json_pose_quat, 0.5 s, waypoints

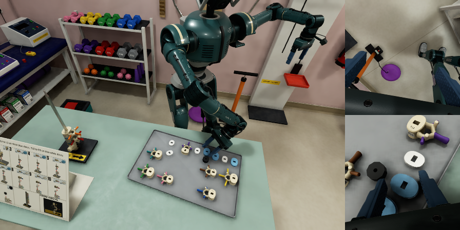R 423 -210 28, -8 -70 -71, -99 11 0, 52. L 293 469 313, 1 0 -100, 0 -100 0, 110. Base. Camera 820 -665 840, -61 36 -70, 49 87 2
{"right": {"position": [0.423, -0.210, 0.028], "rotation": [0.285, 0.615, -0.690, 0.253], "gripper": 0.052}, "left": {"position": [0.293, 0.469, 0.313], "rotation": [0.001, 1.000, 0.002, 0.004], "gripper": 0.110}, "base": [0.000, 0.000, 0.000]}

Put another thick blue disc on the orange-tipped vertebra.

{"right": {"position": [0.423, -0.210, 0.020], "rotation": [0.284, 0.616, -0.690, 0.253], "gripper": 0.047}, "left": {"position": [0.294, 0.469, 0.313]}}
